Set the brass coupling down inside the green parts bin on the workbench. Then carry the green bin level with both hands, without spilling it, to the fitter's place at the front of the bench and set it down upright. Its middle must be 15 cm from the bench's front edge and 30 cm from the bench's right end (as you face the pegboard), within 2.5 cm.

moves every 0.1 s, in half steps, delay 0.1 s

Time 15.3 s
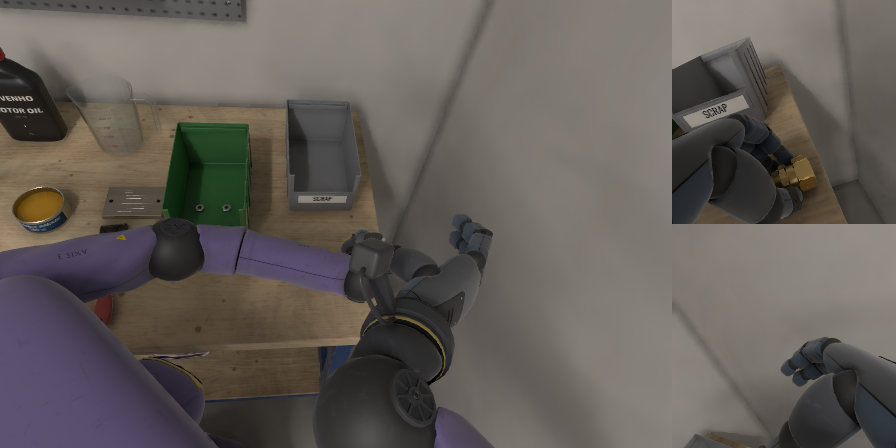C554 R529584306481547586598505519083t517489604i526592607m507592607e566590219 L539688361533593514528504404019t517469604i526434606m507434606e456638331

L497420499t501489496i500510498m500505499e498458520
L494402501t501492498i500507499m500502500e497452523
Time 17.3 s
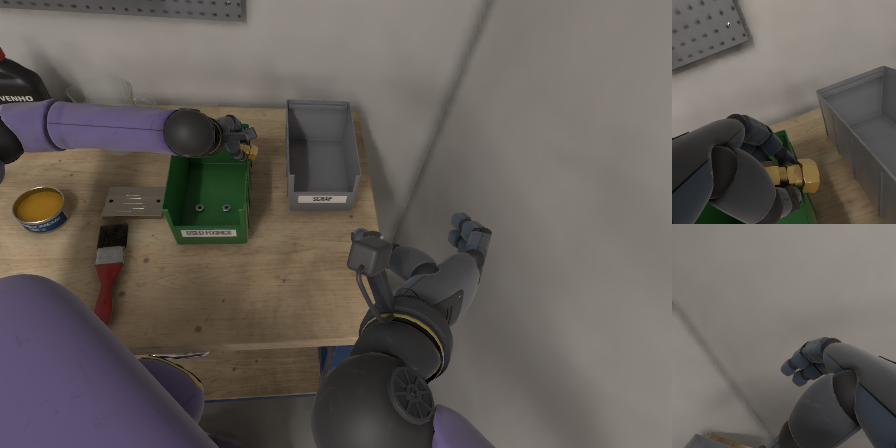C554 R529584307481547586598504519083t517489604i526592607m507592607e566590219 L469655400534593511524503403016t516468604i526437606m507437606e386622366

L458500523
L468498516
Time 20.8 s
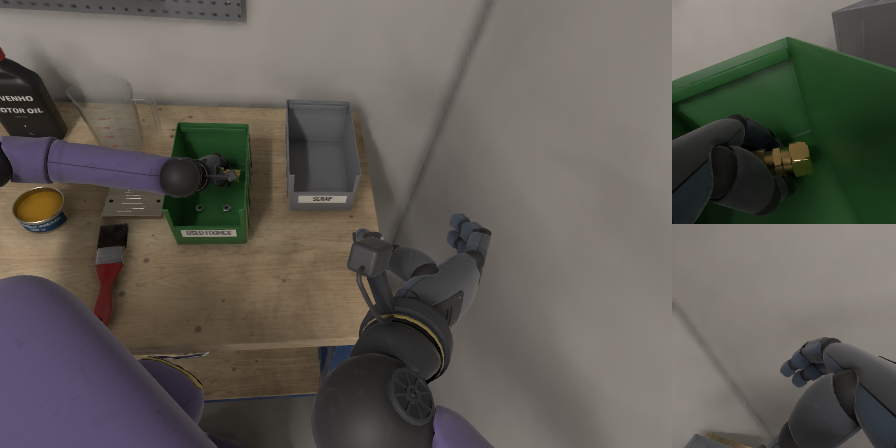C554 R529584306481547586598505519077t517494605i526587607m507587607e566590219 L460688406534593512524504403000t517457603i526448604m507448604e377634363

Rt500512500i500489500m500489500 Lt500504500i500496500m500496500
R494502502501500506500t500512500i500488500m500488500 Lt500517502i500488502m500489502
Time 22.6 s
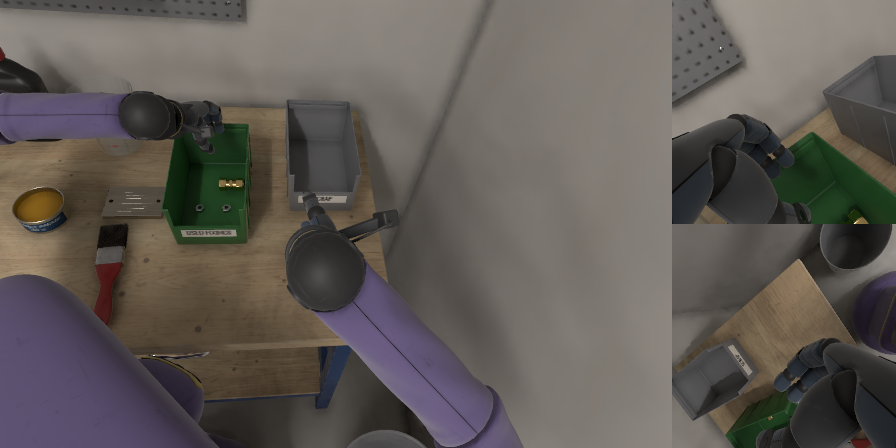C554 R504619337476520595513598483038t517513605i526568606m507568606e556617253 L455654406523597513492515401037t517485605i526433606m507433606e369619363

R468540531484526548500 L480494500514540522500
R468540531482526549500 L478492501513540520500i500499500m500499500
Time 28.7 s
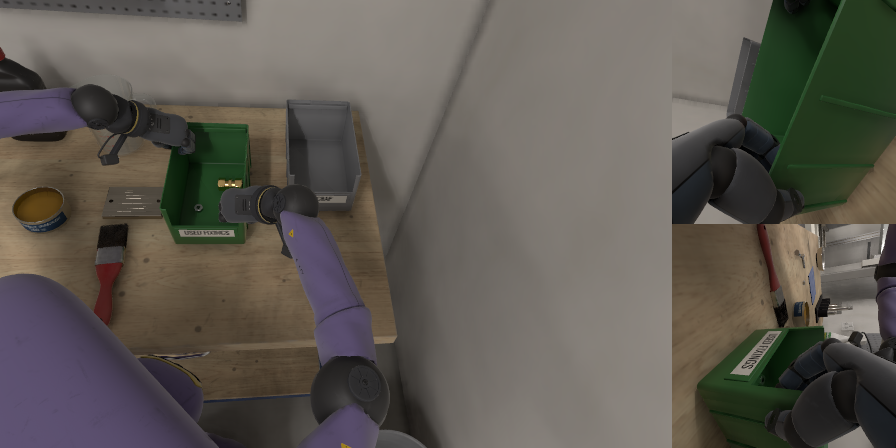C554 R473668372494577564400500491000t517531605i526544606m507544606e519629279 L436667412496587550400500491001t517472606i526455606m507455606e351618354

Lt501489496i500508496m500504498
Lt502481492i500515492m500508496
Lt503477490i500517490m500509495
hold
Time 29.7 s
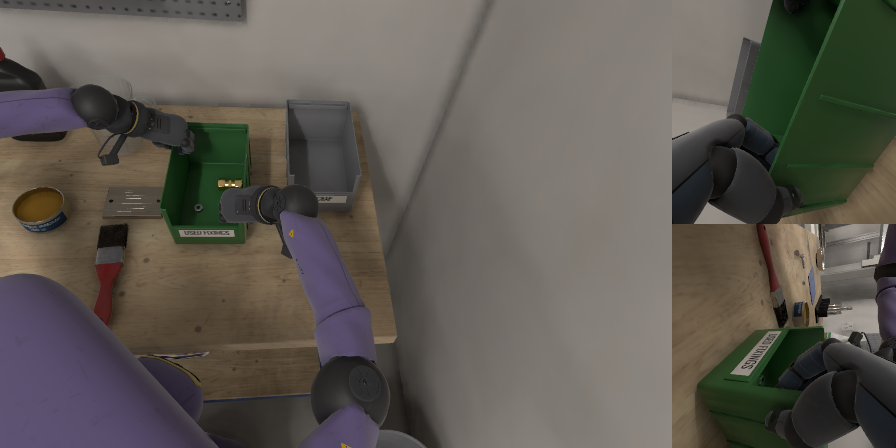C554 R473668372494577564400500491000t517531605i526543606m507543606e520629279 L436667412496587550400500491000t517470605i526457606m507457606e351618354

R501444493e510458502 L501444493
R504430485 L504430485
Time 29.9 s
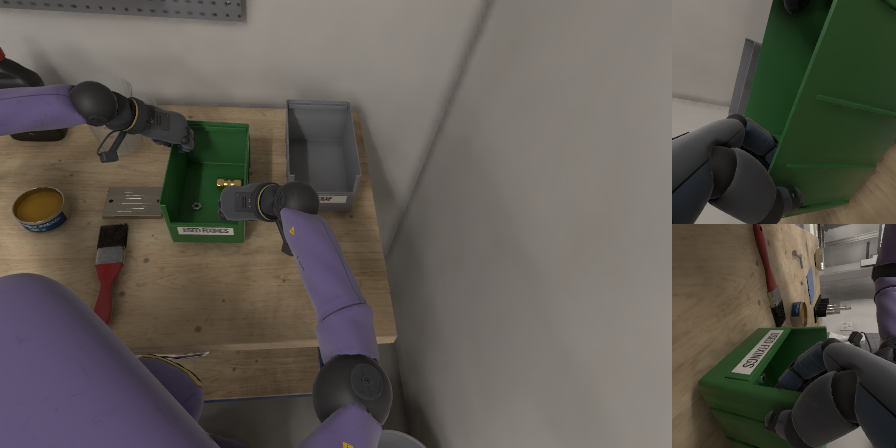C554 R473665372494577564400500491000t517531605i526543606m507543606e520626279 L436665412496587549400500491000t517470605i526457606m507457606e351618354

R516438462 L516438462
R528454438 L528454438
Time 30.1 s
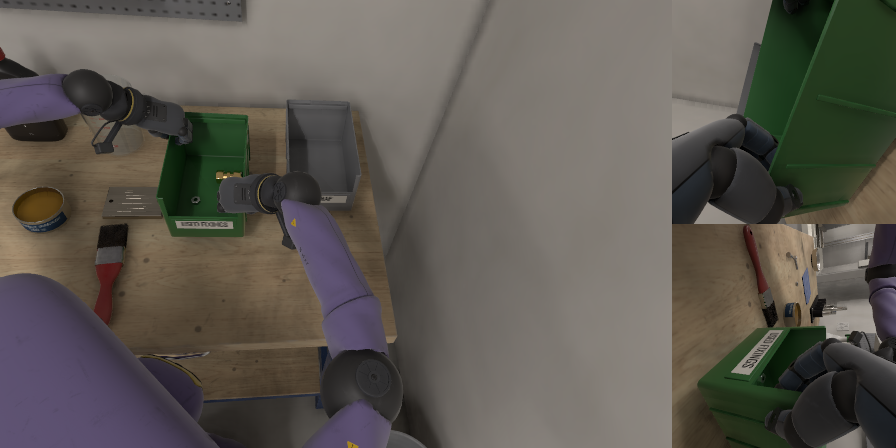C554 R473658371494577564400500491000t517531605i526543606m507543606e523621279 L436658411496587550400500491000t517470605i526457606m507457606e351616354

R536476421 L536474421500498500500e506492504
R537490419502498499500 L539488418e512494508
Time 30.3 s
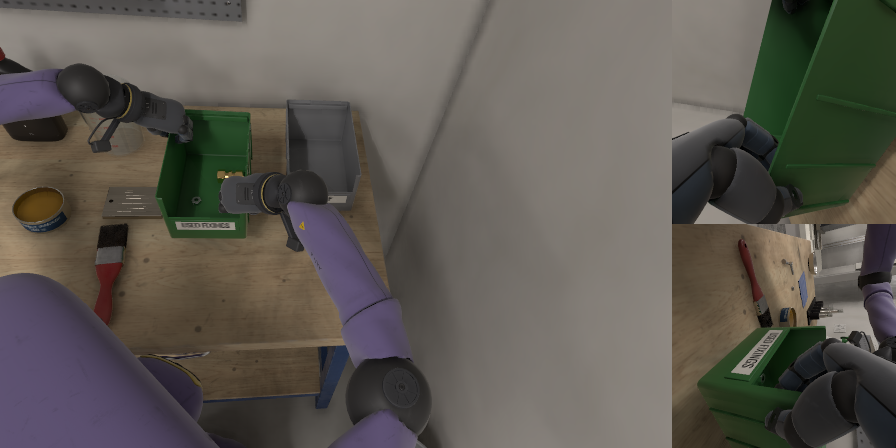C554 R476654365495577564400500491000t517531605i526543606m507543606e531618275 L439653405496587550400500492000t517470605i526457606m507457606e351616354

R537496419 L539496418e516496511
R536498417e566508441 L538498416
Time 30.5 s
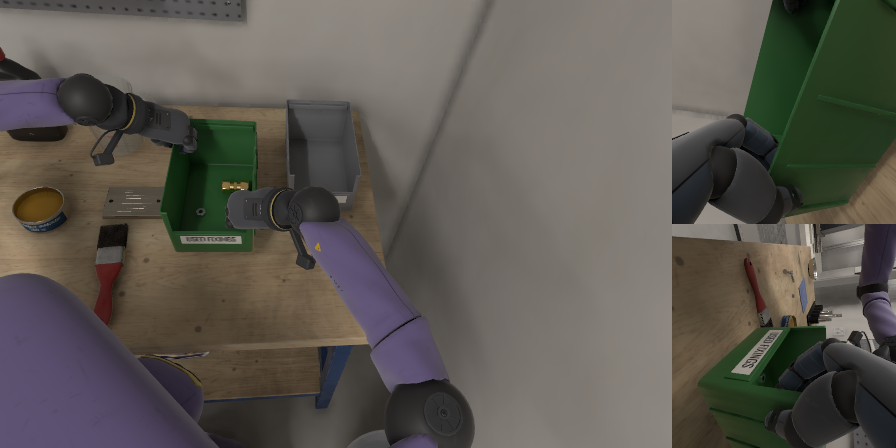C554 R480653357494577564400500491000t517530605i526543606m507543606e540617269 L443652396495587550400500491000t517470605i526457606m507457606e351615354

R536496417 L538496416
R535500420 L537498419502498499500
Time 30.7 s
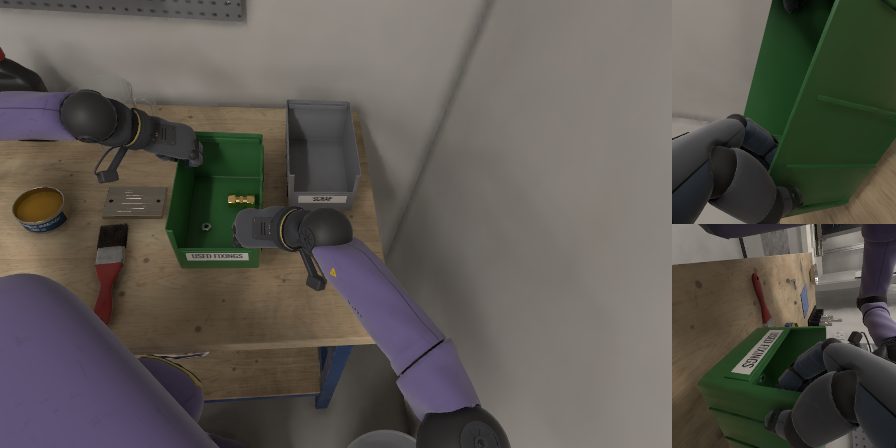C554 R484653348495576564400500491000t517530605i526543606m507543606e548617262 L447652387495587549400500491000t517470605i526457606m507457606e353615355

R533512429500498500500 L534512427
R526528443 L527526441
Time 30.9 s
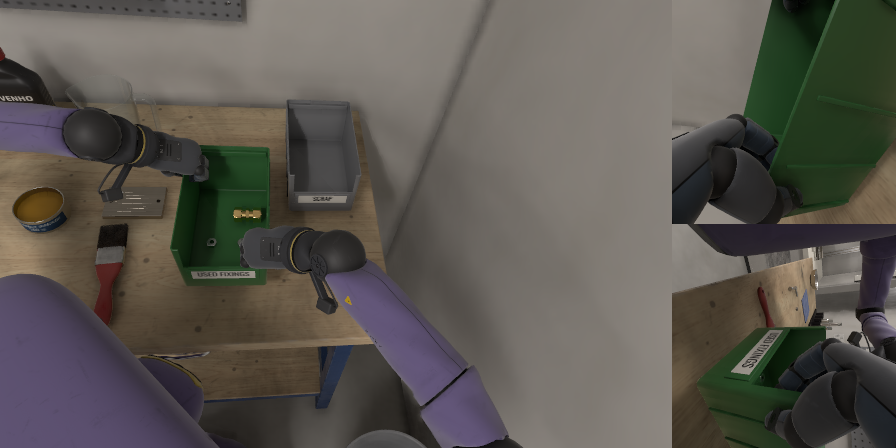C554 R488653339494576564400500491000t517530605i526543606m507543606e554617255 L451653379495587550400500490000t517470605i526457606m507457606e356615357

R515542465 L516540462
R506548484 L507546482
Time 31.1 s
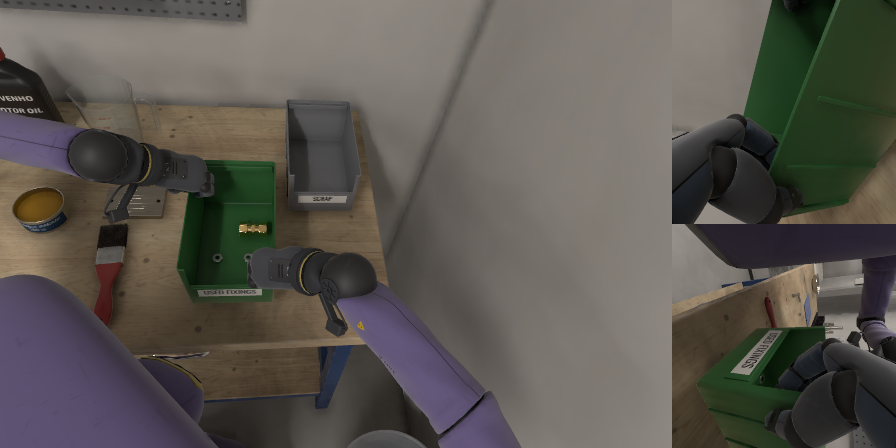C554 R491656333494576564400500490000t517530605i526543606m507543606e558618250 L454656373495586550401500490000t517470605i526457606m507457606e360616359

R500544496 L501542493
R498536496 L500534496
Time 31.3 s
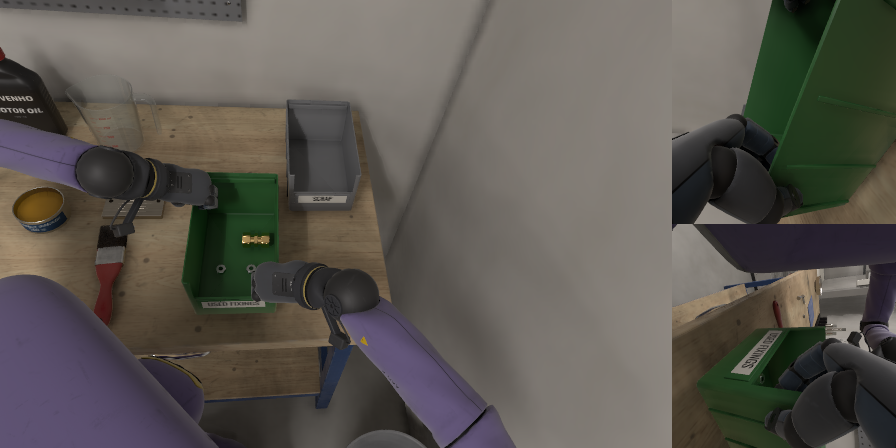C554 R492661331494577564400500490000t517530605i526543606m507543606e559621248 L455661371495587550401500490000t517470605i526457606m507457606e361618360

R498524496 L500524496
R499516498 L500514496
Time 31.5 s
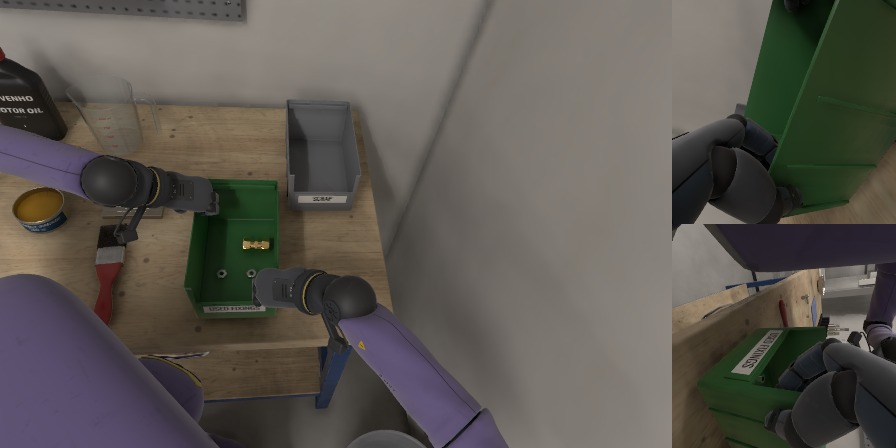C554 R492666331494577564400500490000t517530605i526543606m507543606e558624248 L455665371495587550401500490000t517470605i526457606m507457606e361620360

R499506498 L500504496
hold
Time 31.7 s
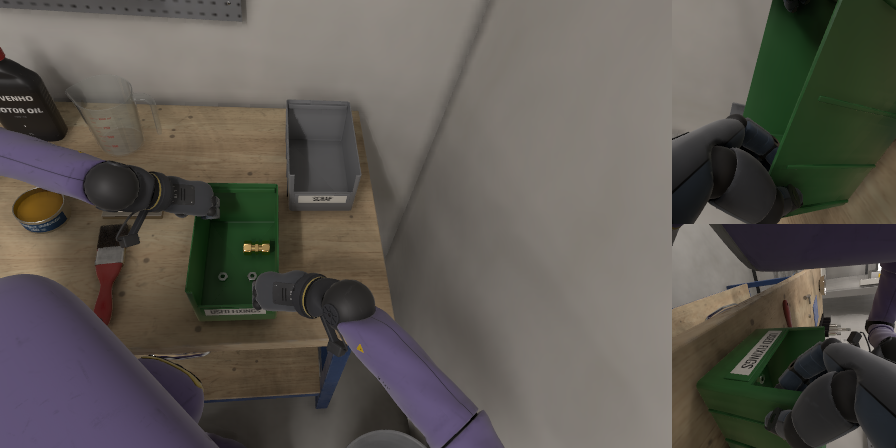C554 R492668331494577564400500490000t517530605i526543606m507543606e558625248 L455667371495587550401500490000t517470605i526457606m507457606e361621360

L500498496
hold
Rt502518493i500488493m500494497 L500500496t502482493i500512493m500506497
Rt500506498i500496498m500498499 Lt501494498i500504498m500502499
Rt500499500i500501500m500501500 Lt500501500i500499500m500499500
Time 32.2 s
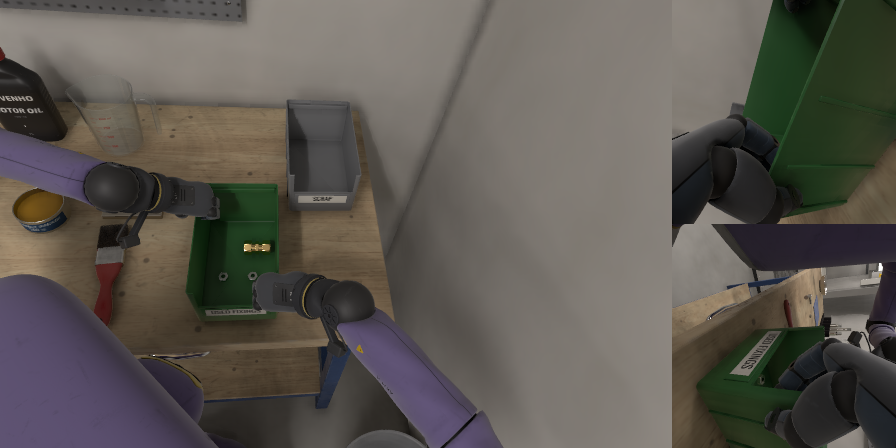C554 R492668331494577564400500490000t517530605i526543606m507543606e558625248 L455667371495586550401500490000t517470605i526457606m507457606e361621359

Rt500497500i500503500m500503500 Lt500503500i500497500m500497500
Rt500496500i500505500m500505500 Lt500504500i500495500m500495500
Rt500484500i500517500m500520500 Lt501516500i500484500m500479500
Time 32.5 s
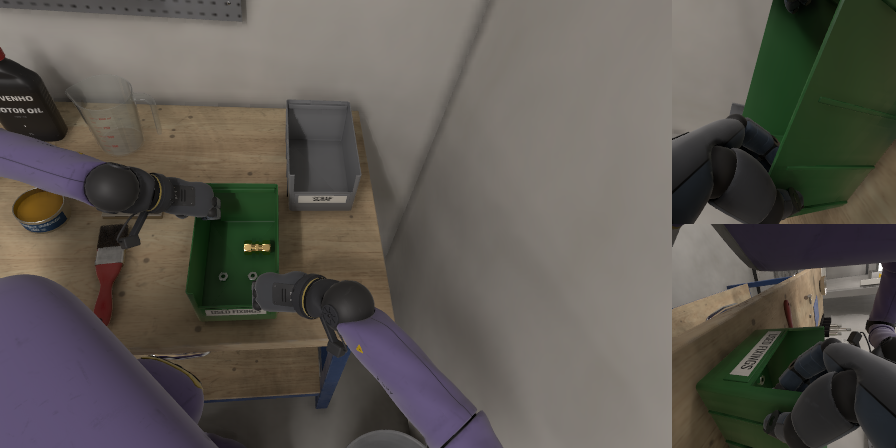C554 R492668331494577564400500490001t517528606i526545606m507545606e558625248 L455668371495587550401500490001t516472605i526456606m507456606e361621360

Rt500480499i500519500m500522500 L499496498t501519500i500481500m500478500
R501498497t500487500i500518500m500517500 Lt500512500i500482500m500482500
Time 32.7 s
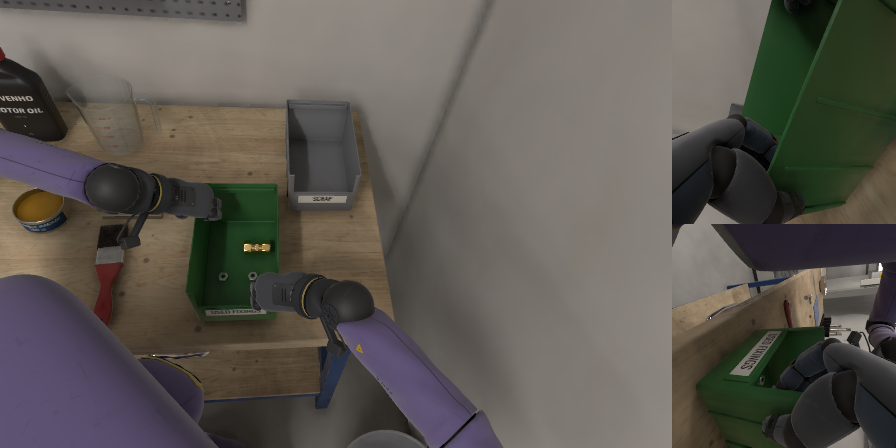C554 R492668331494577564401500490010t517524606i526550606m507550606e558625248 L455668370495587550401500490010t516476605i526451606m507451606e361621360

Rt500496500i500509500m500509500 Lt500504500
hold
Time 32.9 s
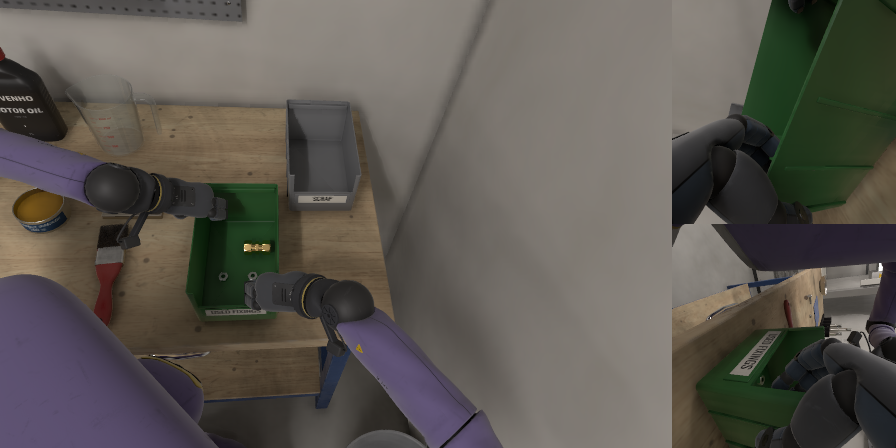C554 R492668331494577564401500490037t517512605i526564606m507564606e558625248 L455668370495587550401500490036t517488605i526436606m507436606e361621360

hold
Lt500499500
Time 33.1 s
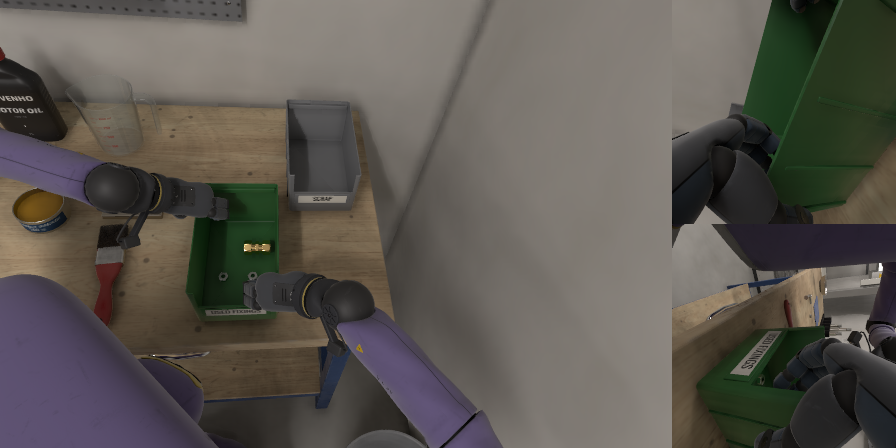C554 R492668331494577564401500490039t517513606i526567606m507567606e558625248 L455668371495587550401500490039t517488606i526433606m507433606e361621360

R498494496 L499494498
R498478496 L499476498
R501456497 L498456496e501478502
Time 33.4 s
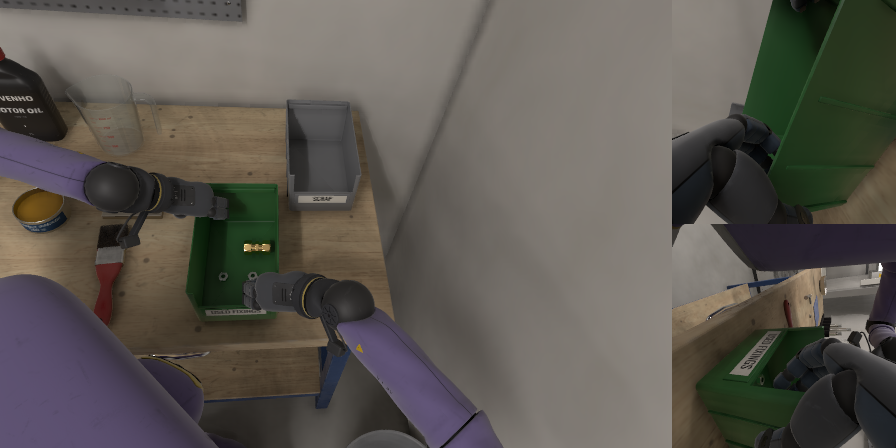C554 R492668331494577564401500490039t517513606i526567606m507567606e558625248 L455667371495587550401500490039t517487605i526433606m507433606e361621360

R508432499 L491434495
R519420498 L481420495
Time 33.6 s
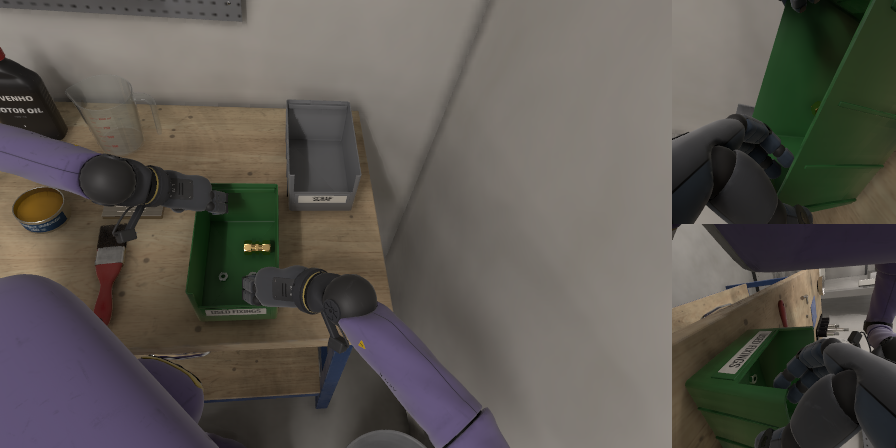C554 R493662331494577564401500490039t517513606i526567606m507567606e559623248 L455662370495587550401500490039t517487605i526433606m507433606e361619360

R537424499 L463424494
R553440501 L447440492
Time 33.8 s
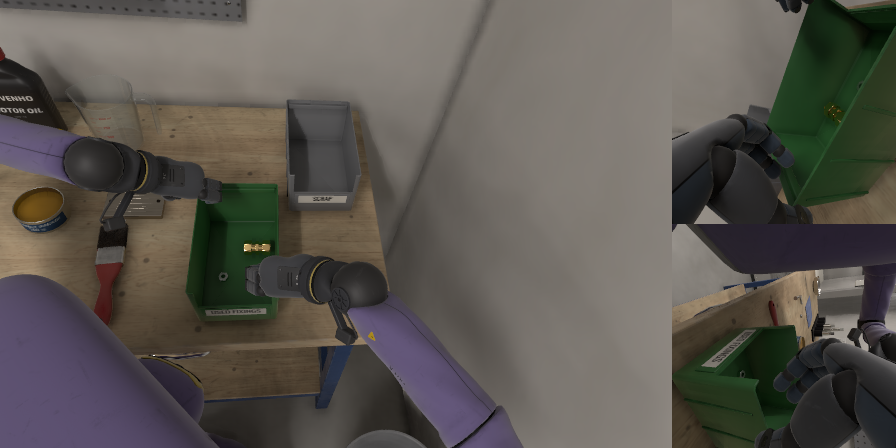C554 R495654332494576564401500490039t517513606i526567606m507567606e559619247 L452653370495586550401500490039t517487605i526433606m507433606e359616359

R557452501 L443452494
R551460502 L449460494
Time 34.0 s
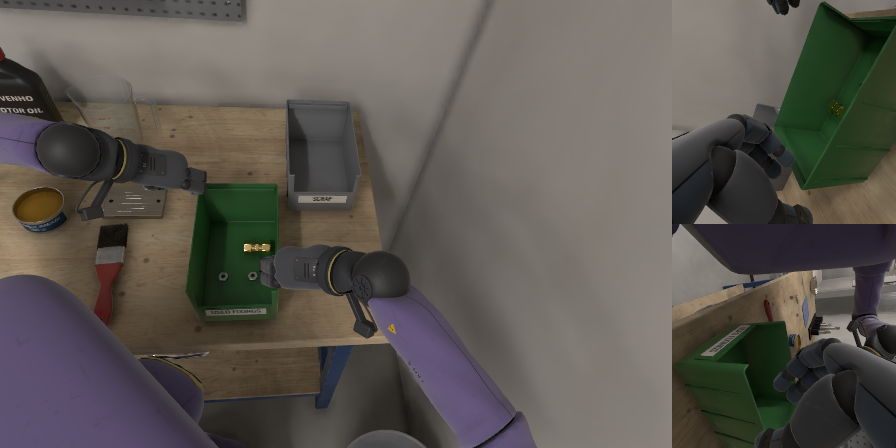C554 R501648332494577564400500490039t517513606i526567606m507567606e561617246 L446647370495586550401500490039t517487605i526433606m507433606e353614355

R541468500 L458468494
R532476499 L467474495
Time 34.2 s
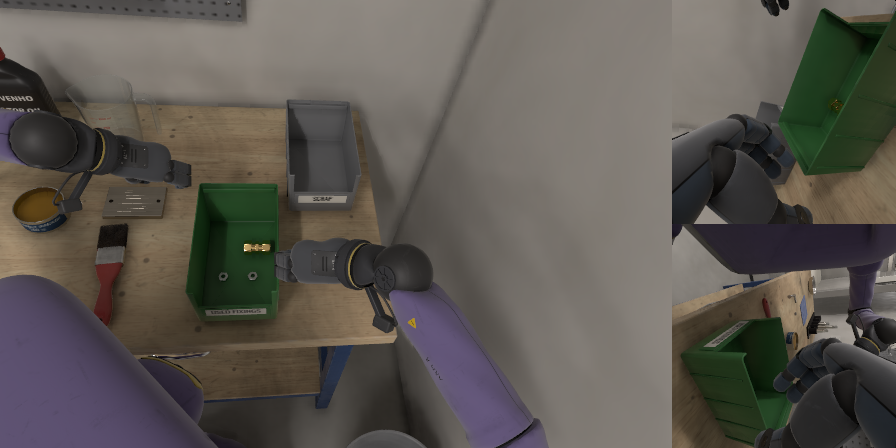C554 R506644333494577564401500490039t517513606i526567606m507567606e561616244 L441644369495586550401500490039t517487605i526433606m507433606e348613352

R519484498 L483484496
hold
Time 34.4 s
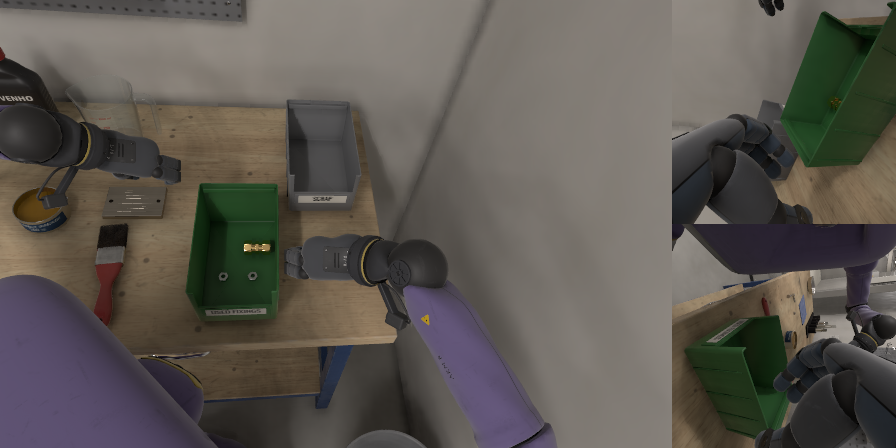C554 R510642333494576564401500490039t517513606i526567606m507567606e562615243 L438642369495586550401500490039t517487605i526433606m507433606e344613349

hold
hold
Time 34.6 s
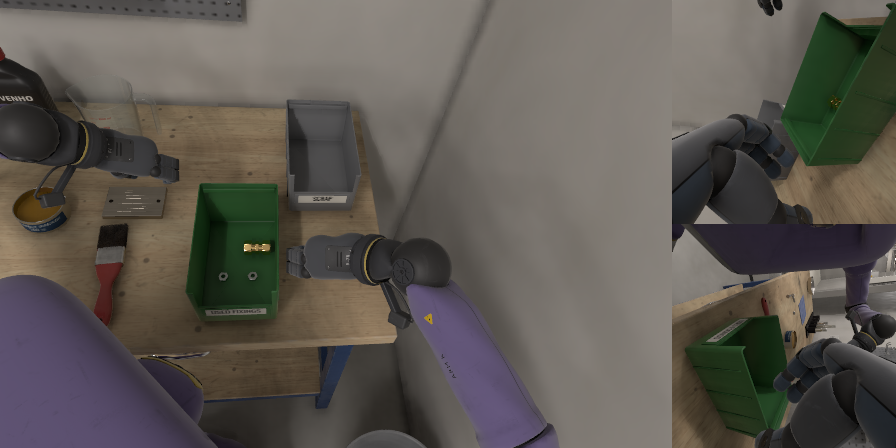C554 R510642333494577564401500490039t517513606i526567606m507567606e562615243 L438641369495586550401500490039t517487605i526433606m507433606e344613348

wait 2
R499500498
hold
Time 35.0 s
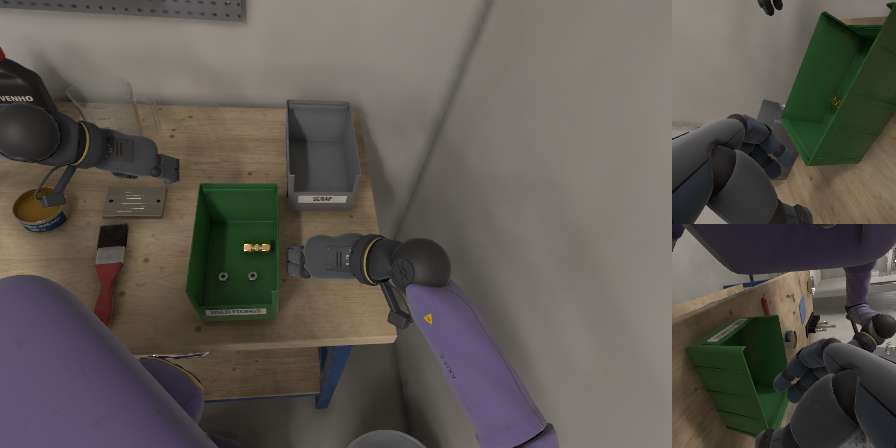C554 R510642333494577564401500490039t517513606i526567606m507567606e562615243 L438642369495586550401500490039t517487605i526433606m507433606e344613349

hold
R498498496 L498496496
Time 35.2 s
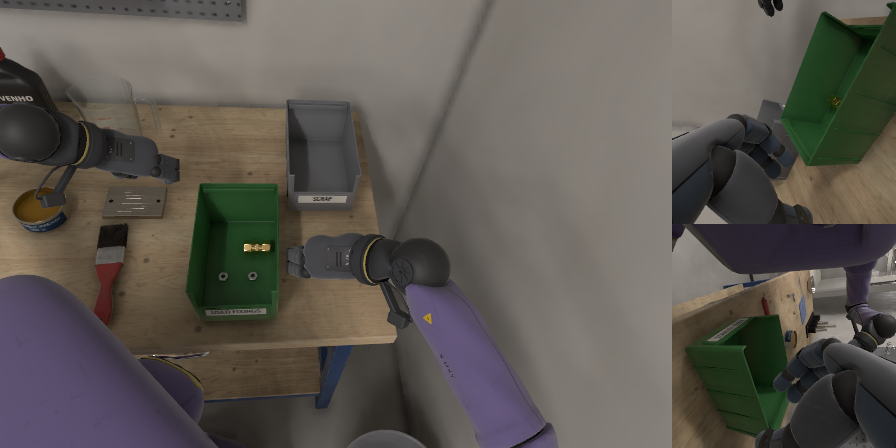C554 R510642333494577564401500490039t517513606i526567606m507567606e562615243 L438642369495587550401500490039t517487605i526433606m507433606e344613349

hold
hold
hold
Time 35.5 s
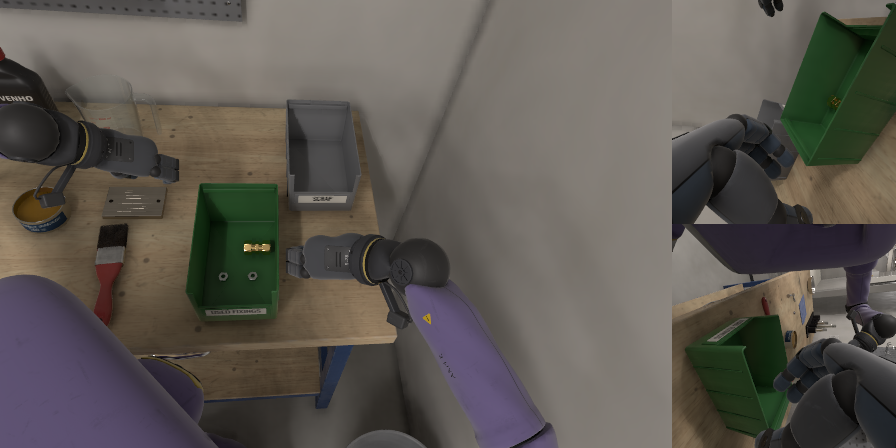C554 R510642333494577564401500490039t517513606i526567606m507567606e562615243 L438641369495587550401500490039t517487605i526433606m507433606e344612348

hold
hold
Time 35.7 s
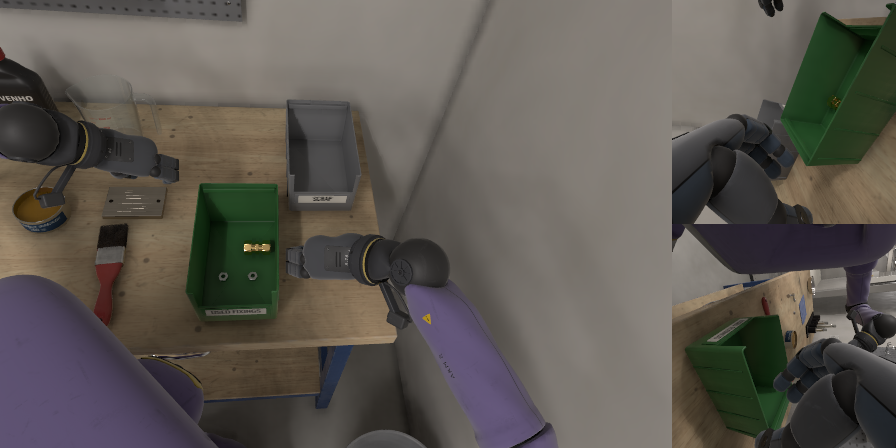C554 R510642333494577564401500490039t517513606i526567606m507567606e562615243 L438641369495587550401500490039t517487605i526433606m507433606e344612348

hold
hold
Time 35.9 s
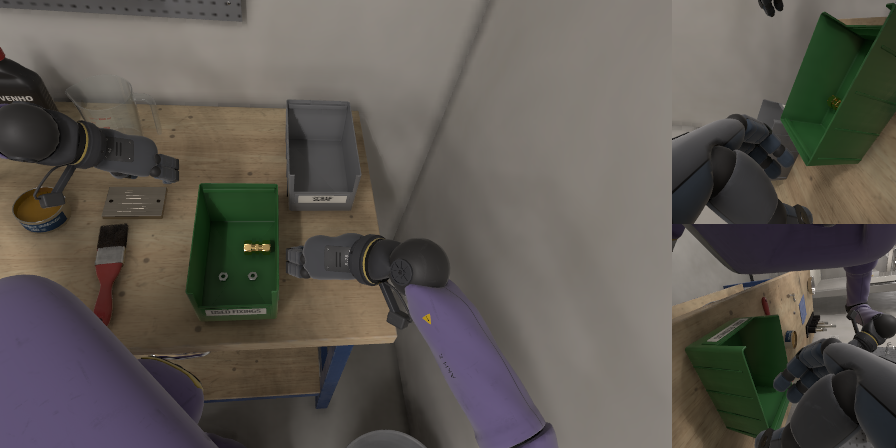C554 R510642333494577564401500490039t517513606i526567606m507567606e562615243 L438641369495586550401500490039t517487605i526433606m507433606e344612348

hold
hold
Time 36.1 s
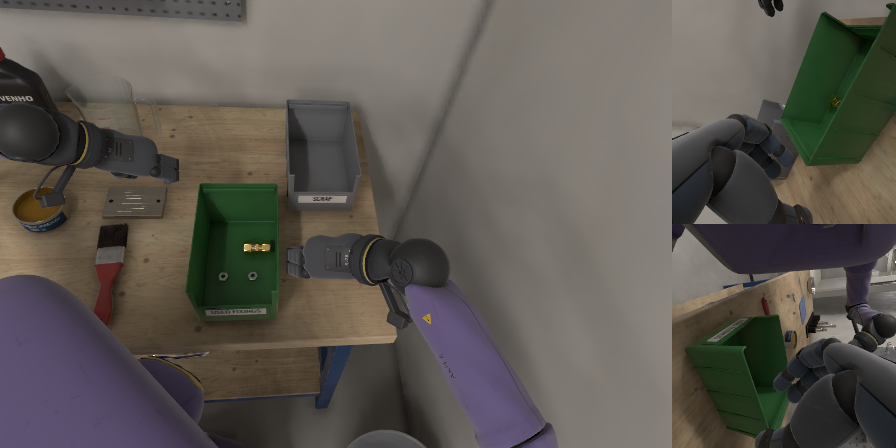C554 R510642333494577564401500490039t517513606i526567606m507567606e562615243 L438641369495586550401500490039t517487605i526433606m507433606e344612348

done
